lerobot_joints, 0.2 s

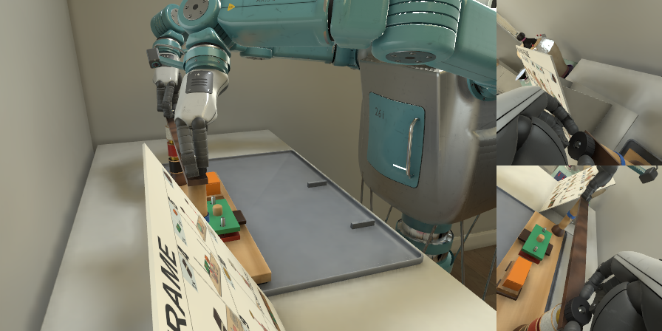R joints 107 23 -81 54 110 -72 -41, 653 -107 189, 0 0 -100, 33 95 0, 17, tips 17 24 107, 17 70 108, 7 43 74. L joints 119 17 -106 62 75 -105 114, 650 233 192, 1 1 -100, -26 -97 -1, 17, tips 17 -24 106, 17 -69 108, 6 -44 74. Torso joints 210. Base. Camera 708 698 384, -26 -89 -37, -96 28 -1
{"right_j1.pos": 106.5, "right_j2.pos": 22.7, "right_j3.pos": -80.6, "right_j4.pos": 54.4, "right_j5.pos": 110.3, "right_j6.pos": -72.2, "right_j7.pos": -40.6, "right_grip.pos": 18, "right_thumb_x.pos": 16.8, "right_thumb_y.pos": 24.0, "right_thumb_z.pos": 106.8, "right_index_x.pos": 17.4, "right_index_y.pos": 69.9, "right_index_z.pos": 108.2, "right_middle_x.pos": 6.6, "right_middle_y.pos": 43.0, "right_middle_z.pos": 74.2, "left_j1.pos": 119.2, "left_j2.pos": 17.2, "left_j3.pos": -105.7, "left_j4.pos": 62.3, "left_j5.pos": 75.1, "left_j6.pos": -104.9, "left_j7.pos": 113.7, "left_grip.pos": 18, "left_thumb_x.pos": 16.8, "left_thumb_y.pos": -24.2, "left_thumb_z.pos": 106.1, "left_index_x.pos": 16.9, "left_index_y.pos": -69.5, "left_index_z.pos": 107.8, "left_middle_x.pos": 6.1, "left_middle_y.pos": -43.7, "left_middle_z.pos": 73.8, "t1.pos": 209.6, "forward.pos": 0.0, "left.pos": 0.0, "turn_left.pos": 0.0}

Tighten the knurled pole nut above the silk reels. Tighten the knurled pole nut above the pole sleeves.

{"right_j1.pos": 106.8, "right_j2.pos": 24.4, "right_j3.pos": -81.6, "right_j4.pos": 58.6, "right_j5.pos": 108.2, "right_j6.pos": -69.4, "right_j7.pos": -34.0, "right_grip.pos": 11, "right_thumb_x.pos": 17.8, "right_thumb_y.pos": 29.0, "right_thumb_z.pos": 106.8, "right_index_x.pos": 17.4, "right_index_y.pos": 64.9, "right_index_z.pos": 108.2, "right_middle_x.pos": 6.6, "right_middle_y.pos": 43.0, "right_middle_z.pos": 74.4, "left_j1.pos": 119.7, "left_j2.pos": 19.1, "left_j3.pos": -105.4, "left_j4.pos": 65.9, "left_j5.pos": 74.1, "left_j6.pos": -103.1, "left_j7.pos": 111.5, "left_grip.pos": 12, "left_thumb_x.pos": 17.8, "left_thumb_y.pos": -28.2, "left_thumb_z.pos": 106.1, "left_index_x.pos": 18.0, "left_index_y.pos": -64.5, "left_index_z.pos": 107.8, "left_middle_x.pos": 6.1, "left_middle_y.pos": -43.0, "left_middle_z.pos": 73.9, "t1.pos": 209.6, "forward.pos": 0.0, "left.pos": 0.2, "turn_left.pos": 0.0}
